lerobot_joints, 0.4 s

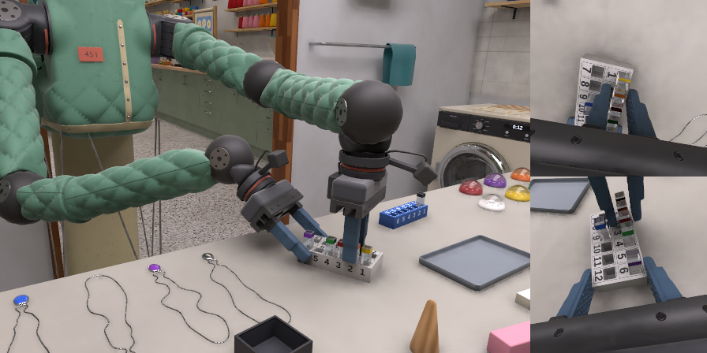R joints 46 6 -42 79 -162 57 18, 1012 106 20, 74 35 -58, 43 -90 0, 61. L joints 76 6 -59 32 58 -92 -134, 1090 121 41, -1 -1 -100, 43 -90 1, 21. Torso joints 640. Camera 1498 -315 322, -80 53 -28, 55 84 3
{"right_j1.pos": 45.5, "right_j2.pos": 5.8, "right_j3.pos": -41.6, "right_j4.pos": 78.5, "right_j5.pos": -162.1, "right_j6.pos": 56.7, "right_j7.pos": 18.3, "right_grip.pos": 56, "left_j1.pos": 76.1, "left_j2.pos": 6.2, "left_j3.pos": -58.9, "left_j4.pos": 31.5, "left_j5.pos": 58.2, "left_j6.pos": -92.3, "left_j7.pos": -133.6, "left_grip.pos": 19, "t1.pos": 639.6}

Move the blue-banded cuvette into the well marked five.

{"right_j1.pos": 45.5, "right_j2.pos": 5.8, "right_j3.pos": -41.6, "right_j4.pos": 78.6, "right_j5.pos": -162.1, "right_j6.pos": 56.7, "right_j7.pos": 18.3, "right_grip.pos": 47, "left_j1.pos": 76.7, "left_j2.pos": 6.4, "left_j3.pos": -58.6, "left_j4.pos": 32.0, "left_j5.pos": 58.2, "left_j6.pos": -93.3, "left_j7.pos": -133.4, "left_grip.pos": 24, "t1.pos": 639.6}
